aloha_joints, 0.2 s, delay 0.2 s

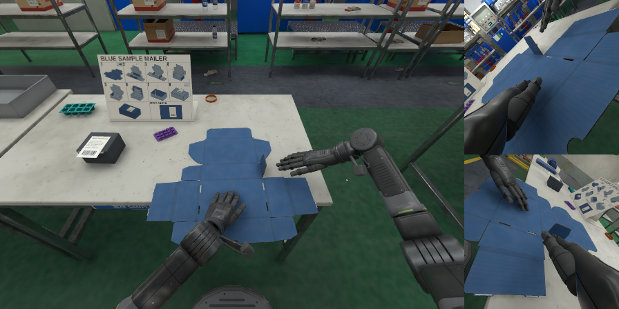R joints 35 35 -18 76 78 -87 -59, 486 -263 835, -9 9 -99, 34 94 6, 30, tips 56 104 74, 27 144 97, 4 154 102, -18 145 97, -40 123 85. L joints 2 13 -45 120 -13 -72 31, 349 17 778, 13 -3 -99, -95 29 -13, 27, tips 55 -104 74, 27 -140 100, 4 -152 103, -17 -142 102, -40 -124 84. Torso joints 313. Base. Head 0 46. Camera 84 -1 1404, 68 0 -74, 0 -100 0
[0.035, 0.230, -0.777, 2.086, -0.228, -1.254, 0.549, 0.29, 0.055, -0.104, 0.074, 0.027, -0.140, 0.100, 0.004, -0.152, 0.103, -0.017, -0.142, 0.102, -0.040, -0.124, 0.084, 0.609, 0.612, -0.323, 1.330, 1.368, -1.517, -1.025, 0.31, 0.056, 0.104, 0.074, 0.027, 0.144, 0.097, 0.004, 0.154, 0.102, -0.018, 0.145, 0.097, -0.040, 0.123, 0.085, 0.313, 0.000, 0.000, 0.000, 0.001, 0.802]

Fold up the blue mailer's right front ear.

[0.103, 0.234, -0.784, 2.112, -0.174, -1.336, 0.558, 0.21, 0.055, -0.104, 0.074, 0.027, -0.143, 0.097, 0.006, -0.138, 0.116, -0.017, -0.144, 0.098, -0.040, -0.124, 0.084, 0.122, 0.756, -0.081, 1.780, 1.396, -1.298, -0.835, 0.31, 0.056, 0.105, 0.074, 0.026, 0.144, 0.097, 0.004, 0.154, 0.102, -0.018, 0.144, 0.098, -0.040, 0.123, 0.085, 0.314, 0.000, 0.000, 0.000, 0.003, 0.801]
